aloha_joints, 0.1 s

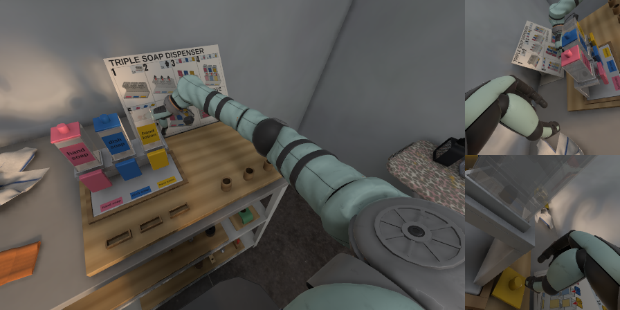R joints 72 30 -42 48 119 -71 -36, 661 -83 932, 8 22 -97, 34 91 24, 16, tips 13 19 105, 13 60 106, 5 36 62. L joints 102 75 -78 78 144 -78 -7, 579 262 1147, 1 1 -100, -59 81 0, 17, tips 13 -19 104, 13 -59 106, 6 -37 62. Torso joints 244. Base. Head -31 41. Camera 132 -43 1368, 55 -39 -74, -51 -86 7
[1.788, 1.305, -1.359, 1.368, 2.518, -1.368, -0.125, 0.21, 0.013, -0.019, 0.104, 0.013, -0.059, 0.106, 0.006, -0.037, 0.062, 1.255, 0.531, -0.726, 0.833, 2.073, -1.237, -0.631, 0.20, 0.013, 0.019, 0.105, 0.013, 0.060, 0.106, 0.005, 0.036, 0.062, 0.244, 0.000, 0.000, 0.000, -0.541, 0.724]

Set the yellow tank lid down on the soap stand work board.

[1.788, 1.305, -1.359, 1.369, 2.519, -1.368, -0.125, 0.20, 0.013, -0.019, 0.104, 0.013, -0.059, 0.105, 0.006, -0.036, 0.062, 1.252, 0.511, -0.717, 0.787, 2.077, -1.243, -0.680, 0.21, 0.013, 0.019, 0.105, 0.013, 0.060, 0.106, 0.005, 0.036, 0.062, 0.244, 0.000, 0.000, 0.000, -0.541, 0.723]
